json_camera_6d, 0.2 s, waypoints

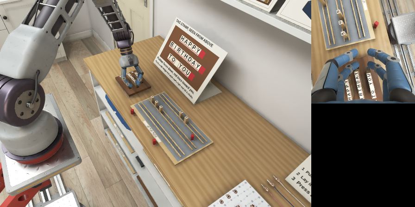R -111 -105 1148, 18 91 37, -94 27 -22, 21, tips 18 -19 146, 18 18 146, -18 18 146, -18 -18 146. Base. Camera 834, 1 -70 -72
{"arm": {"position": [-0.111, -0.105, 1.148], "rotation": [0.299, 0.304, -0.904, -0.937, 0.274, -0.218], "gripper": 0.021, "thumb": [0.018, -0.019, 0.146], "index": [0.018, 0.018, 0.146], "middle": [-0.018, 0.018, 0.146], "ring": [-0.018, -0.018, 0.146]}, "base": [0.000, 0.000, 0.000]}

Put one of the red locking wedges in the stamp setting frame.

{"arm": {"position": [-0.073, -0.074, 1.113], "rotation": [0.054, 0.337, -0.940, -0.997, 0.069, -0.032], "gripper": 0.021, "thumb": [0.018, -0.019, 0.146], "index": [0.018, 0.017, 0.146], "middle": [-0.018, 0.017, 0.146], "ring": [-0.018, -0.018, 0.146]}, "base": [0.000, 0.000, 0.000]}
